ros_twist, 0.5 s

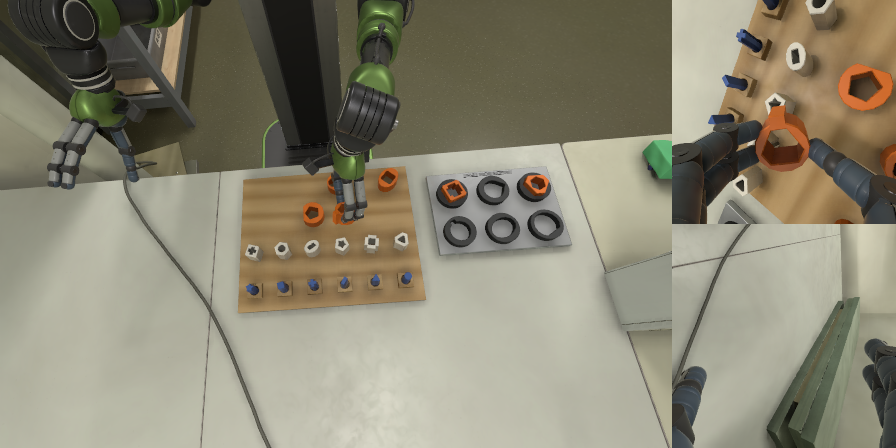R 460 -317 255, 82 -21 -53, 51 -13 85, 126, tips 0 -75 146, 12 74 147, -12 74 147. L 498 102 116, 48 -9 -87, -85 -31 -44, 35, tips 0 27 144, 12 -26 146, -12 -26 146. Base. Camera 771 99 742, -36 -3 -93, 7 100 -6

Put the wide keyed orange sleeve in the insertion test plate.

right_twist: {linear: {x: 0.000, y: 0.000, z: 0.000}, angular: {x: 0.00, y: 0.00, z: 0.00}}
right_gripper: {position: 0.126}
right_thumb: {thumb_x: 0.000, thumb_y: 0.000, thumb_z: 0.000}
right_index: {index_x: 0.000, index_y: 0.000, index_z: 0.000}
right_middle: {middle_x: 0.000, middle_y: 0.000, middle_z: 0.000}
left_twist: {linear: {x: 0.013, y: 0.080, z: 0.004}, angular: {x: 0.36, y: -0.19, z: -0.58}}
left_gripper: {position: 0.020}
left_thumb: {thumb_x: 0.000, thumb_y: 0.000, thumb_z: 0.000}
left_index: {index_x: 0.000, index_y: 0.000, index_z: 0.000}
left_middle: {middle_x: 0.000, middle_y: 0.000, middle_z: 0.000}
cmd_vel: {linear: {x: 0.000, y: 0.000}, angular: {z: 0.000}}
